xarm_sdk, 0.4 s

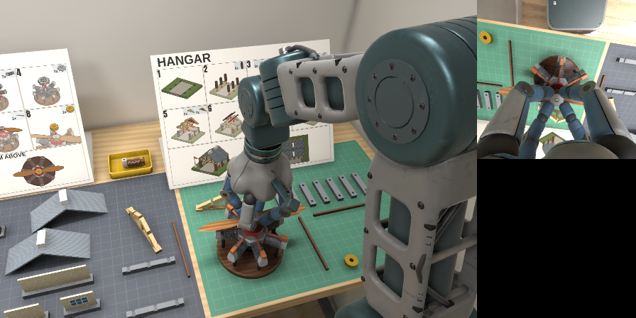R 473 -146 113, 1 -1 -100, 70 71 1, 20, tips 0 -19 157, 20 0 157, 0 20 157, -20 0 157. Base. Camera 73 101 688, 65 -33 -68, -42 -91 5
arm.set_servo_cartesian([473.1, -146.3, 113.2, 179.7, 0.8, 135.3])
arm.set_gripper_position(108)
arm.move_thumb(0.0, -19.0, 157.0)
arm.move_index(19.8, 0.0, 157.0)
arm.move_middle(0.0, 20.4, 157.0)
arm.move_ring(-19.6, 0.0, 156.9)
base.move(0.0, 0.0, 0.0)

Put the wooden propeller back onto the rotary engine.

arm.set_servo_cartesian([473.1, -146.3, 109.1, 179.7, 0.8, 135.3])
arm.set_gripper_position(28)
arm.move_thumb(0.0, -12.2, 153.8)
arm.move_index(8.3, 0.0, 151.3)
arm.move_middle(0.0, 8.3, 151.1)
arm.move_ring(-8.0, 0.0, 151.1)
